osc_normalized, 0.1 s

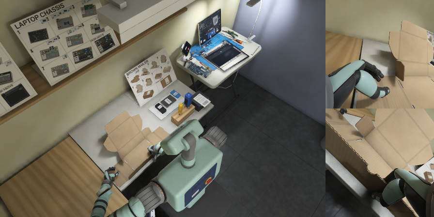R 351 -40 15, -12 0 -99, 99 5 -12, 0, tips 13 27 103, 17 36 103, 4 37 102. L 419 218 45, 6 -87 -50, -98 -15 16, 25, tips 13 -20 104, 18 -58 105, 3 -58 105. Base. Camera -245 435 1597, 43 -40 -81, -68 -74 1

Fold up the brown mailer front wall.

[0.000, 0.000, 0.000, 0.000, 0.000, 0.000, 1.00, 0.000, 0.000, 0.000, 0.000, 0.000, 0.000, 0.000, 0.000, 0.000, -0.137, -0.009, -0.003, 0.000, -0.041, -0.021, 0.37, 0.000, 0.000, 0.000, 0.000, 0.000, 0.000, 0.000, 0.000, 0.000, 0.000, 0.000, 0.000]
